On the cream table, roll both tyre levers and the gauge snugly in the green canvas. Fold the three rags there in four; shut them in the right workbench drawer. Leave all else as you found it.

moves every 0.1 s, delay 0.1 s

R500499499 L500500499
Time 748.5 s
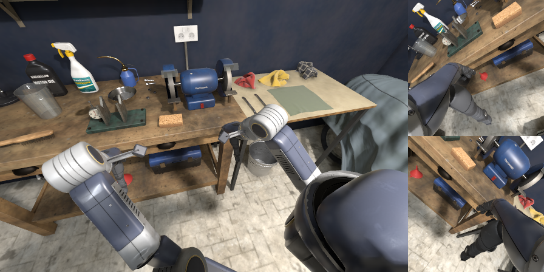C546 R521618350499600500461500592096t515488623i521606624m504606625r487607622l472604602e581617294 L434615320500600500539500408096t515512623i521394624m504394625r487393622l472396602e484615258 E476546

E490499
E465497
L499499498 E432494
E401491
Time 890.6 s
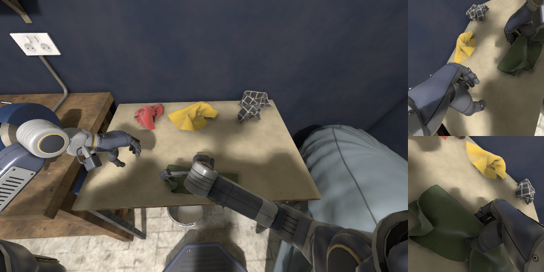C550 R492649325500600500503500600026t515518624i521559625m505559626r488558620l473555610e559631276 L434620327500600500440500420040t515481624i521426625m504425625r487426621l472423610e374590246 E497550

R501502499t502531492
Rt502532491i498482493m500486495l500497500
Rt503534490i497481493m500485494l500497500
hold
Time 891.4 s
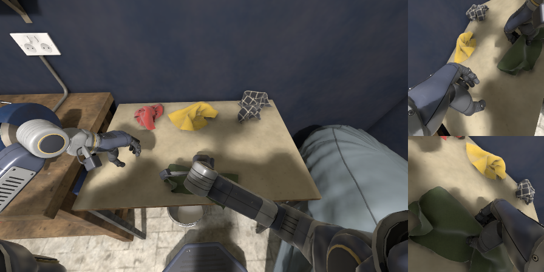C550 R492649325500600501503499600025t514517624i518558626m503558628r488558620l472549610e559631276 L434620327500600500440500420040t515481624i521426625m504425625r487426621l472423610e374590246 E497550

Rt504537490i501477492
Rt504538489m503482492
Ri499476491m502481492
Rt503539489
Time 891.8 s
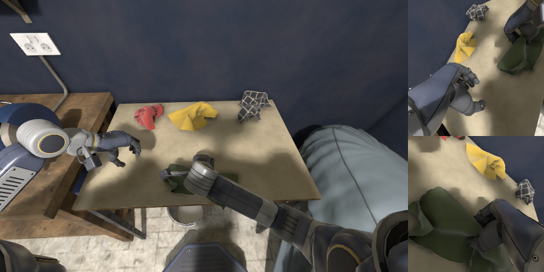C550 R492648326500600501504499600025t516516625i525556627m505556628r488558620l472549610e559631276 L434620327500600500440500420040t515481624i521426625m504425625r487426621l472423610e374590246 E497550

Rt503540489
hold
Rt504541489i499477491
hold
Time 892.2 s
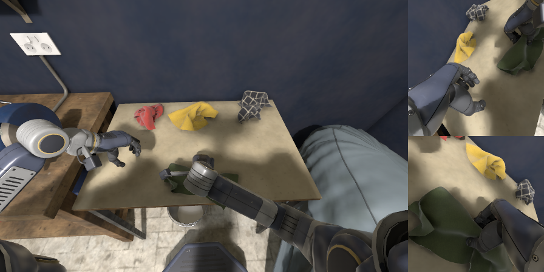C550 R492648325500600501503499600024t514516625i520555627m500555629r487558620l472549610e559631276 L434620327500600500440500420040t515481624i521426625m504425625r487426621l472423610e374590246 E497550

Rt504542488
Rm504484492
Ri496479491
hold
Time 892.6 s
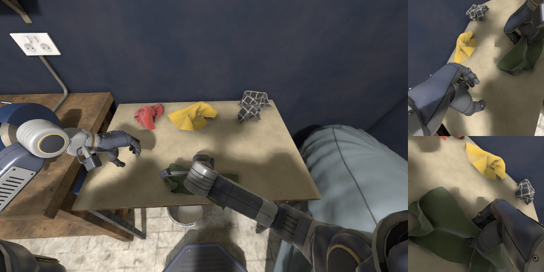C550 R492649325500600501503500600023t514515625i523553626m500554628r487557620l472549610e559631276 L434620327500600500440500420040t515481624i521426625m504425625r487426621l472423610e374589246 E497550

hold
hold
hold
hold
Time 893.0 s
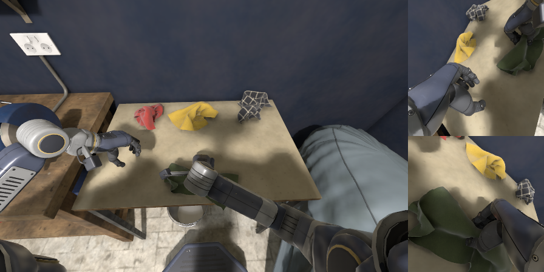C550 R492649325500600500504500600023t514515625i523552626m501554628r487557620l472549610e559631276 L434620327500600500440500420040t515481624i521426625m504425625r487426621l472423610e374589246 E497550

hold
hold
hold
hold
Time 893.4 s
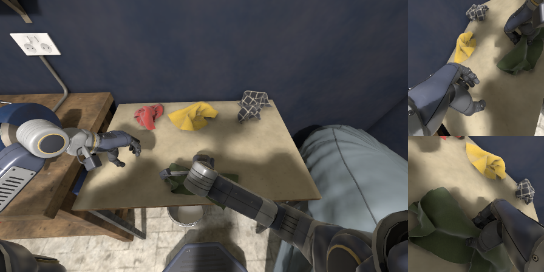C550 R492649325500600500504500600023t514515625i523552626m501554628r487557620l472549610e559631276 L434620327500600500440500420040t515481624i521426625m504425625r487426621l472423610e374590246 E497550

hold
hold
hold
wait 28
R501503499t504542489m504486493
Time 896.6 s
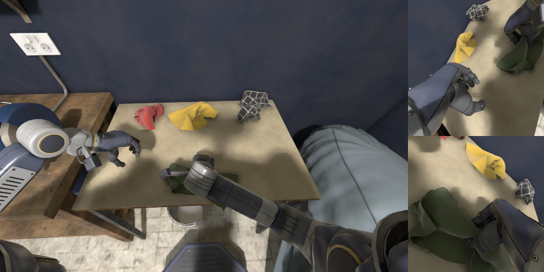C550 R492649325500600500504500600023t514515625i523552626m501554628r487557620l472549610e559631276 L434620327500600500440500420040t515481624i521426625m504425625r487426621l472423610e374589246 E497550

R501503498t502530495i498494498m503497497r500508502l496510502
R501502497t501503501i500523503m501521501r499525503l496530502
Rt501484499i501537500m501535498r500530502l499540499
R502501499t501478498i499540497m502538496r501525501l502533496
R502500499t500479498i498527496m503531495r501515499
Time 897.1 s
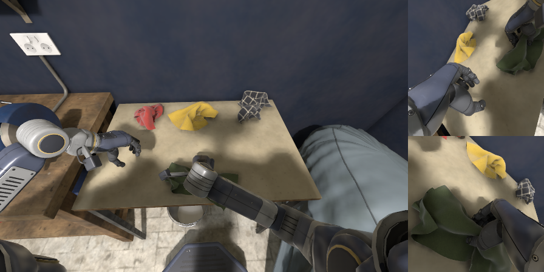C550 R492649325500600500503500600053t515510626i523578629m502578628r487583623l468583611e559631275 L434620327500600500440500420040t515481624i521426625m504425625r487426621l472423610e374589246 E497550

R501499498t500492499i498513497r500510499l503510496
R501497497i499502500m500503500 L501499499
R503494497500500502500i500499500m499497501
R505491497501499504500
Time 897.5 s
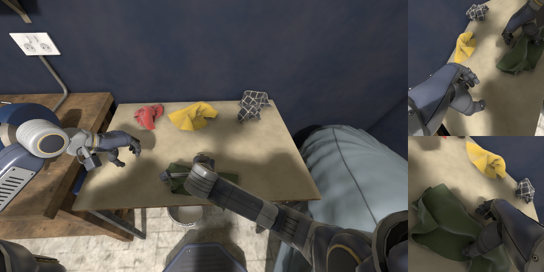C550 R493648324499600500504500600086t515497624i521597625m504598625r487596622l472597606e560631274 L434620326500600500440500420040t515481624i521426625m504425625r487426621l472423610e374589246 E497550

R506490497502498504500
R507489497501498504500
R506489497501499505500
R506490498501499504500
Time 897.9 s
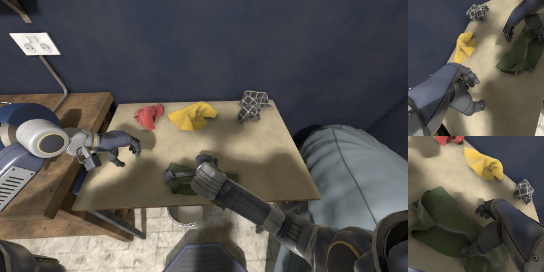C550 R495643323492600502501498600084t515497624i521596625m504597625r487597622l472598606e561633269 L434620326500600500440500420040t515481624i521426625m504425625r487426621l472423610e374589246 E497550

R504494498501499502500
hold
hold
hold
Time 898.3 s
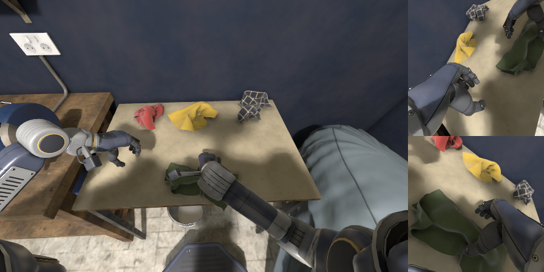C550 R496642323490599503500497600084t515497624i521596625m504597625r487597622l472598606e562633268 L434620327500600500440500420040t515481624i521426625m504425625r487426621l472423610e374589246 E497550

hold
R506499498500499502500 L510504499500494498500t500505500i500495500m500495500r500494500l500495500e501502501
R510499498501498504500e504505477 L520509498500489496500t500514500i500486500m500487500r500486500l500486499e504508503
R511499497501498505500e501506471 L524510497500487495500t500521500i500479500m500480500r500479500l501483498e506513504
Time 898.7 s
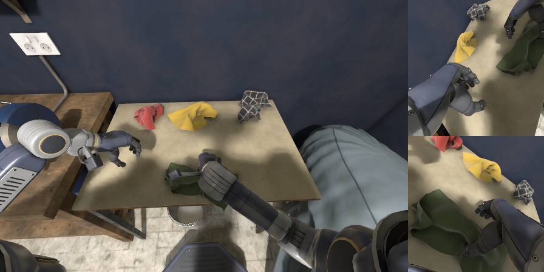C550 R497642322487599503499497600084t515497624i521596625m504597625r487597622l472598606e563634262 L438623326503600500446501416050t515485624i521420625m504420626r487420621l472417610e374591246 E497550

R511498497501499504500e497506469 L524510498499486494500t500521500i500482501m500479500r501482500l501484496
R511498497501499504500e497503472 L523511498499486494500r500488500
R510498498501498504500e502501478 L523511498500487495500i500494500r500493500l499494497
R510497499501498505500e513498490 L523511498500487495500r500497500
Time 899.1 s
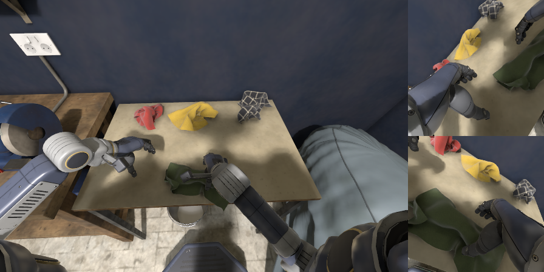C550 R501641321481598504497495600084t515497624i521596625m504597625r487597622l472598606e562636251 L448628326512599500465504406091t515506624i521402626m504400626r487401622l473402606e378599249 E497550

R511497498501499505500e525495499 L523510498499486494500
R511498498501499504500e530492502 L523510498499486494500
R511499497501499504500e530490501 L523511498500487495500
R509500497501499504500 L524511498501489495500
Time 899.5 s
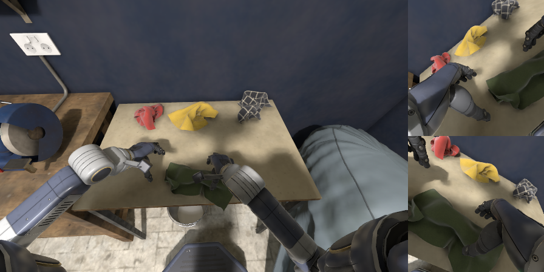C550 R505640321475597506495493600084t515497624i521596625m504597625r487597622l472598606e574633251 L457632325519598502483505402092t515506624i521400626m504399626r488399622l472403606e385609251 E497550

R507501498 L526510497501492495500
R505501500500500502500 L526510497501493496500
R505500500500500503500e516492502 L526511497501493496500
R506501499 L526512497502493495500
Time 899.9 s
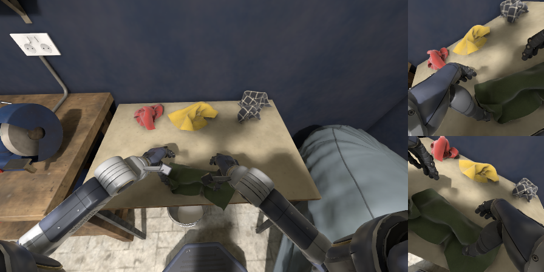C550 R507640321470595506495492600084t515497624i521596625m504597625r487597622l472598606e582629251 L469637325527596507498507400092t515506624i521400626m504399626r488399622l472403606e395619252 E497550

R505501499501500502500 L525511497502493496500
R503500499 L515506498501496498500
L505501499500499499500
hold
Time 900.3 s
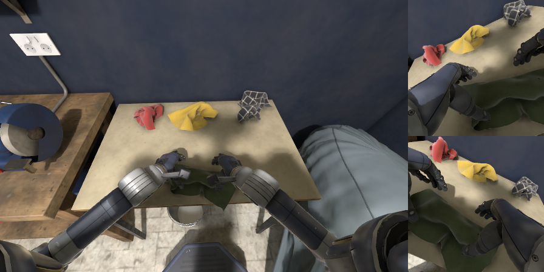C550 R508640321469595507495491600084t515497624i521596625m504597625r487597622l472598606e585628250 L476640324530595510505509401092t515506624i521400626m504399626r488399622l472403606e401624252 E497550

hold
L500500499
hold
hold
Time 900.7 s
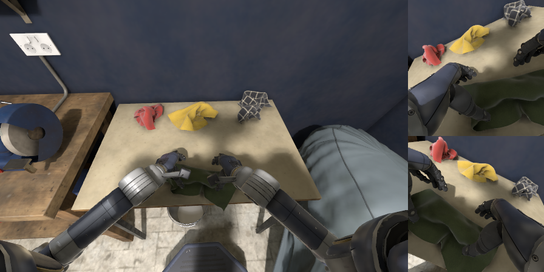C550 R509640321469595507495491600084t515497624i521596625m504597625r487597622l472598606e585628250 L476640324530595510505509400092t515506624i521400626m504399626r488399622l472403606e401624252 E497550

hold
hold
R500504499500504500500t500499500i500501500m500501500r500501500 L499505502500505500500t500503500i500497500m500497500r500497500l500494497
R500509498499509500500 L499510505499510500500
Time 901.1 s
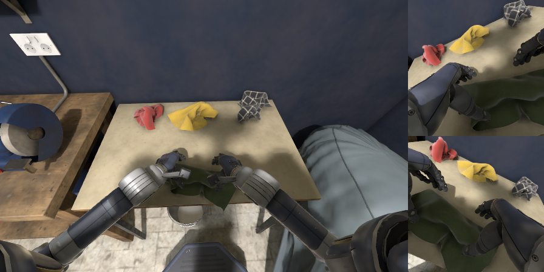C550 R509641321469595507496491600084t515497624i521596625m504597625r487597622l472598606e585628250 L476641324530595509504509400092t515507624i521399626m504399626r488399622l472403606e400623252 E497550

R499511497498511500500 L499511506498511500500
R499510497499511500500 L499510505499510500500r500499500
R500508498 L499508503500506499500
R501506499500502500500 L500506500
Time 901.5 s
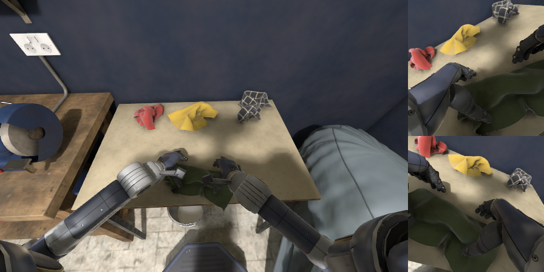C550 R508645320470595510511493599086t515496624i521597625m504597625r487597622l472598606e582629249 L476646327531595503489507401096t515509624i521399626m504397626r487396622l472397603e395619253 E497550

R501505499 L501504499500501500500
R500505499 L500505499
R500505499 L500505499
R500505499 L500504499
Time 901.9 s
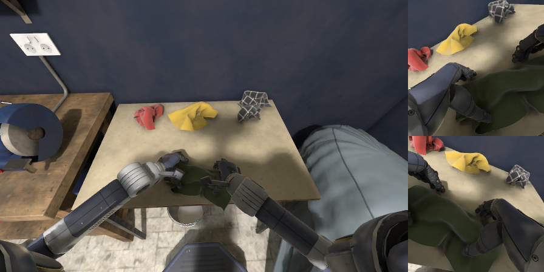C550 R508648320470595510512493599086t515496624i521597625m504597625r487597622l472598606e584628249 L476648327531595502487506401096t515509624i521399626m504397626r487396622l472397603e395619253 E497550

L500502499
hold
hold
hold
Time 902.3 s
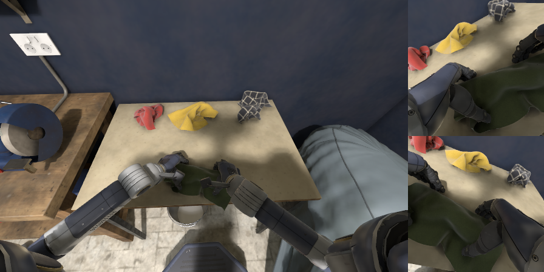C550 R508649320470595510512493599086t515496624i521597625m504597625r487597622l472598606e584628249 L476649327531595502487507401096t515509624i521399626m504397626r487396622l472397603e395619252 E497550

Rt500505500i500495500m500495500r500497500l500497501 Lt500494501i500501500m500503500r500504500l500503502
Rt500513500i500487500m500487500r500489500l500490503 Lt500486501i500509500m500511500r500512500l500509504
R501500500i500487500 Lm500511500r500512500l500509504
Rt500512500i500487500m500488500r500489500l500490502 Lt500490500i500506499m500511500r500512500l500507503
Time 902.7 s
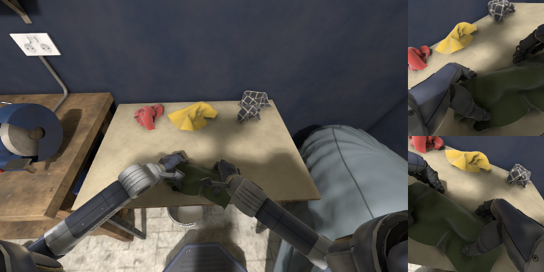C550 R508649320470595510512493599066t516506624i521587625m504587625r487589622l472589608e584628249 L476649327531595502487506401076t515498625i521407627m504406626r488406622l472405607e395619252 E497550

Rt499512500i500487500m500488500r500489500l500486501 Lt500491500i500507499m500512500r500512500l500509502
Rt500511500i500488500m500488500r500489500l500487500 Lt500490500i500510500m500512500r500512500l500515502
Rt500510500i500489500m500489500r500488500l500489500 Lt500490500i500510500m500512500r500512500l500515501
Rt500508500i500495500m500495500r500489500l500496500 Lt500491500i500511500m500512500r500512500l500513500
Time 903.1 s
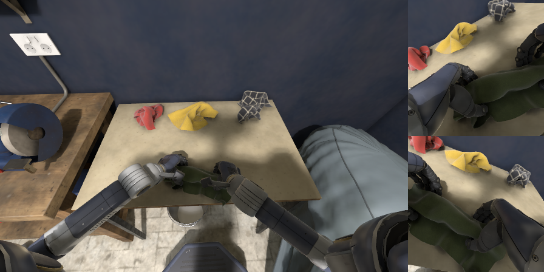C550 R509649321470595510512493599042t515517624i521574625m504575625r488579622l472575609e584628249 L476649327531595502487507401057t515488625i521415626m504417626r488418622l472418609e395619252 E497550

Rt500502500i500496500m500496500r500494500l500498500 Lt500491500i500511500m500512500r500511500l500505500
R499501498t500503500r500495499 Lt500491500i500511500m500506500r500505500l500505500
Rm500499500r500493499l500495500 Lt500496499i500506499m500505499r500504500
Rt500508498i500496499m500497499r500493500 Lt500495499i500504499l500502500
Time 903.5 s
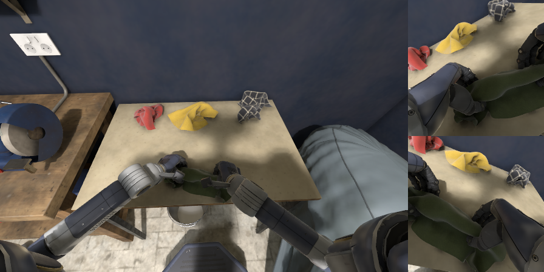C550 R509649321470595510512493599035t515521625i521570625m504571625r488571622l472572609e584628249 L476649327531595502487506401036t515480625i521429626m504429626r487428622l472427609e395619252 E497550

Rt501514497i500493499m500495499r500494500l501495500 Lt500495498i500503499m500503499r500508500l500507500
Ri500493499 Lt500490498i500505499m500503499l500506500
Rt501510498i500494499 Lt500487497i500506499m500504499
Rt500506499i500496499m500497499r500499500l500499500 Lr500504499
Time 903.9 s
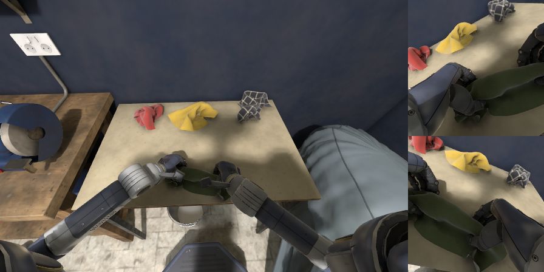C550 R509648321470595510512493599029t516525624i521568625m504570625r488567622l473567609e584628249 L476649327531595502487507401029t515477624i521434624m504432625r487431623l472434609e395619252 E497550

Rr500499500l500499500 Lr500505498
Lt501489498l500501500
R500501500l500499500 L500501500500499500500t501490499r501504499
Rt500506499 L500501499t501491499i500502500m500502500r501503499
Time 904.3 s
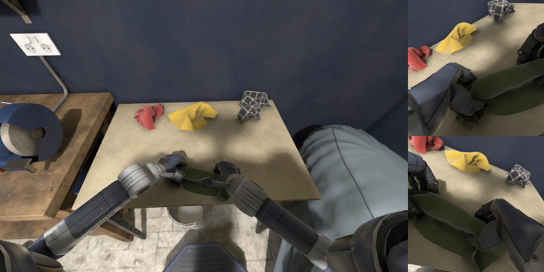C550 R509648321470595510512493599030t516523624i521568625m503570625r488566622l473566609e584628249 L476649327531595502487507401028t515477624i521434625m504433624r487432622l472435609e395619253 E497550

Rt500506499 Lt500493499r501502499l500501500
Lt500494499
R500501500t500505499i499497500 Lt500495499i500501500r500502499l500501500
Lt500496500r500501500l500501500
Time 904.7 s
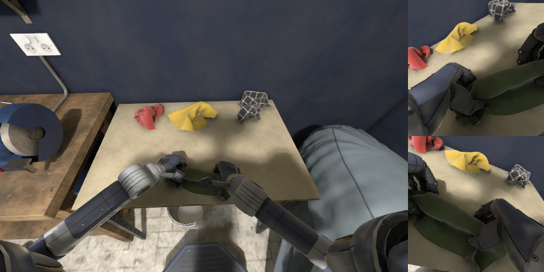C550 R509648321470595510512493599031t515523624i521568625m503570625r488566622l473565609e584628249 L476649327531595502488507401029t515477624i521434625m504433625r488431622l472435609e395619252 E497550

Ri500498500 L501500499t500497500m500501500
R500501500 Li500501500
Rt500504499 Ll500501500
Rt500504500
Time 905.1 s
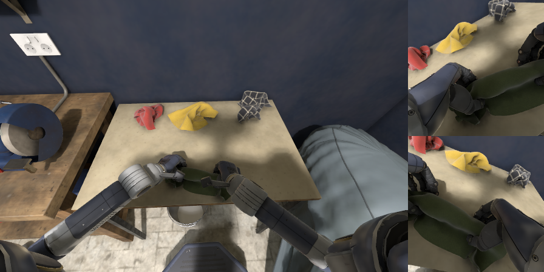C550 R509648321470595510512493599031t515522624i521568626m503570625r488566622l473565609e584628249 L476649327531595502488506401029t515477625i521434625m504433625r488431622l472436609e395619252 E497550

Rt500503500i500499500m501498500 Lt500498500
R500501500 L500500498e497498502
Rl500499500 Le497498501
Lm500502500
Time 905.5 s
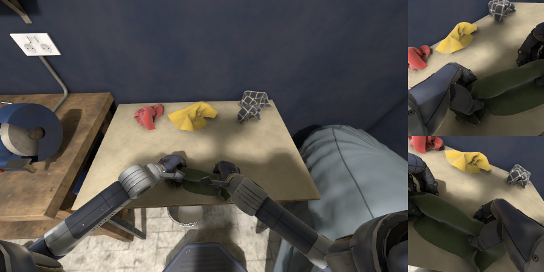C550 R509648321470595510512493599032t515522625i521568626m504569625r488565621l473565609e583628249 L476649326531595502488507401029t515477625i521434625m504433625r488431622l472437609e394618253 E497550

L501500499
Ll500501500
R500501500 Lt500497499
hold
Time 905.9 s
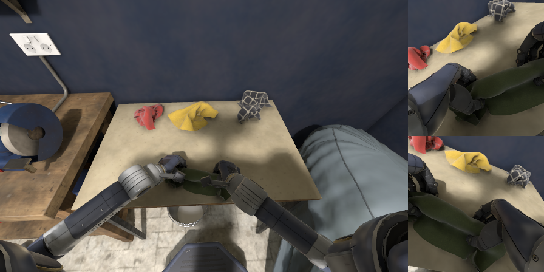C550 R509648321470595510512493599032t515522625i521568626m504569625r488565622l473564609e583628249 L476649326531595502488507401029t515477625i521434625m504433626r488431622l472438609e395618253 E497550

Rt500503500
hold
hold
hold
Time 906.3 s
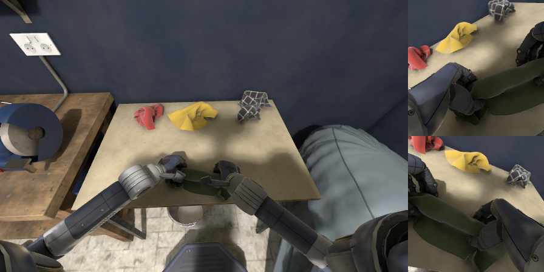C550 R509648321470595510512493599032t515521625i521568626m504569625r488566622l473564609e583628249 L476649326531595503488507401029t515477624i521434625m504433626r488431622l472438609e395619253 E497550

Rl500499500
hold
hold
hold
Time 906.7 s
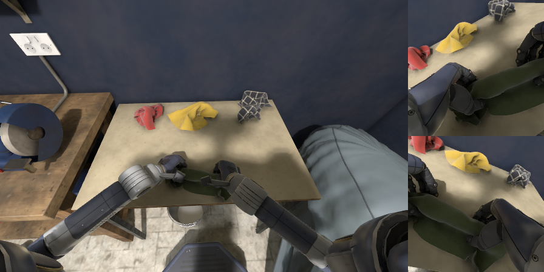C550 R509648321470595510512493599032t515521625i521568626m504569625r488566622l473563609e583628249 L476649326531595503488507401029t515477624i521434625m504433626r488431622l472438609e395619253 E497550

hold
hold
hold
hold
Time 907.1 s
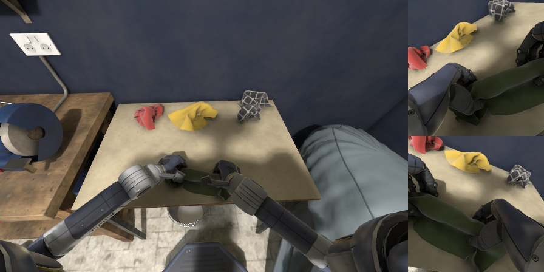C550 R509648321470595510512493599032t515521625i521568626m504569625r488566622l473563609e583628249 L476649326531595503488507401029t515477624i521434625m504433626r488431622l472438609e395619253 E497550

hold
hold
hold
hold
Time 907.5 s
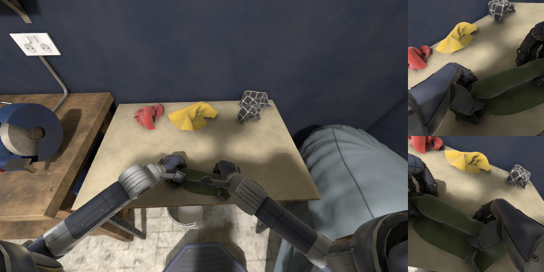C550 R509648321470595510512493599032t515521625i521568626m504569625r488566622l473563609e583628249 L476649326531595503488507401029t515477624i521434625m504433626r488431622l472438609e395619253 E497550

hold
hold
hold
hold
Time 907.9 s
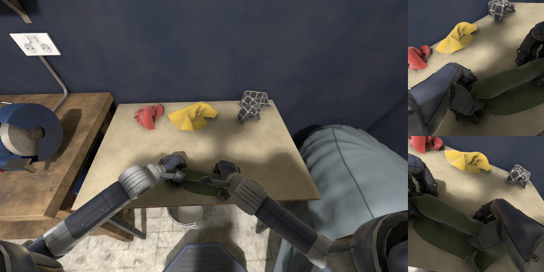C550 R509648321470595510512493599032t515521625i521568626m504569625r488566622l473563609e583628249 L476649326531595503488507401029t515477624i521434625m504433626r488431622l472438609e395619253 E497550

hold
hold
hold
hold
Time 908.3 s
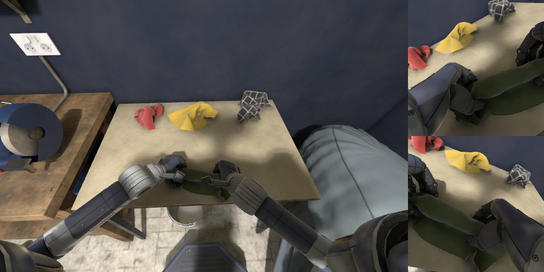C550 R509648321470595510512493599032t515521625i521568626m504569625r488566622l473563609e583628249 L476649326531595503488507401029t515477624i521434625m504433626r488431622l472438609e395619253 E497550

hold
hold
hold
hold
